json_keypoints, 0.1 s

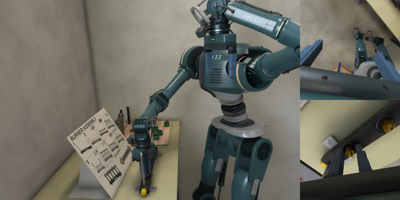R 495 59 44, 1 4 -100, -83 -56 -3, 25. L 290 308 475, 1 0 -100, 0 -100 0, 110. Base. Camera 842 1045 615, -36 -90 -24, -92 39 -8
{"right": {"points": [493.2, 53.4, 163.7, 513.4, 71.2, 44.6, 476.1, 46.0, 43.0]}, "left": {"points": [288.9, 307.7, 594.8, 289.6, 243.1, 474.6, 289.4, 373.1, 475.0]}, "base": [0.0, 0.0, 0.000]}

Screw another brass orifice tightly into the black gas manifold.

{"right": {"points": [492.9, 53.8, 163.8, 505.2, 78.7, 44.9, 483.6, 39.1, 43.0]}, "left": {"points": [289.1, 307.5, 594.9, 289.9, 242.9, 474.7, 289.6, 372.9, 475.1]}}
